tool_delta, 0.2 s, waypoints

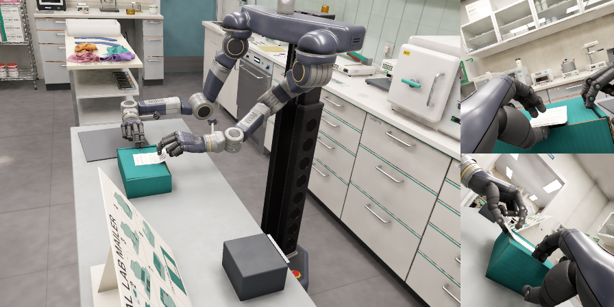R -281 607 1183, 21 67 -71, 21 -74 -63, 44, tips 15 17 125, 23 75 125, 7 77 125, -10 40 66, -21 39 59. L -183 574 1100, -80 60 -3, 52 72 46, 18, tips 14 -28 125, 24 -61 125, 6 -61 125, -10 -40 66, -21 -39 60. Base. Camera 1519, 3 46 89, 100 -7 0

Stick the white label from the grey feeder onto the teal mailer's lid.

R500488510504501502485t500500500i500496499m498473491r500500501l500500500 L500500502500500500501t499501501i500500500m500500499r500500500l500500500 B500500500
